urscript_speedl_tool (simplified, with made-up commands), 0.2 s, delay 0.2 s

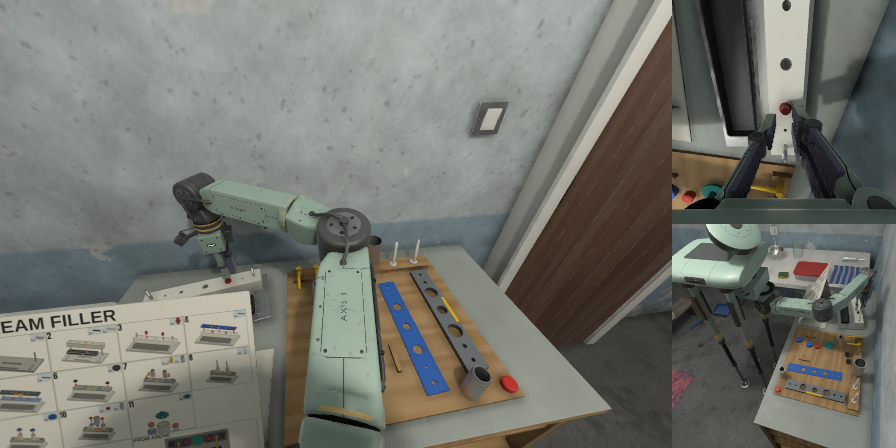R -315 476 481, 0 100 0, -32 0 95, 20. Base. Head -9 34. Camera 1360, 0 55 83, 100 0 0

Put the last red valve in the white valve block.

speedl(in_tool([-0.057, -0.012, -0.007, -0.01, 0.01, 0.80]), a=5)
rq_move(204)
set_base([0.000, 0.000, 0.00])
set_head([0.00, 0.00])
